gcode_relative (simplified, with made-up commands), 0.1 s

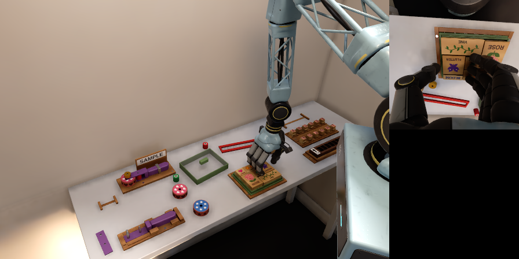R 358 -398 60, 2 0 -100, 64 77 1, 62, tips 0 -44 176, 30 43 177, 0 42 178, -30 41 178. Base. Camera 303 582 915, 29 -76 -59, -94 -35 0

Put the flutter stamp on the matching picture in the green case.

G91 G1 X9.5 Y1.9 Z7.8 A0.0 B0.0 C0.0 S61.9
M100 (thumb) 0.0 1.4 0.0
M100 (index) 0.0 -0.4 1.0
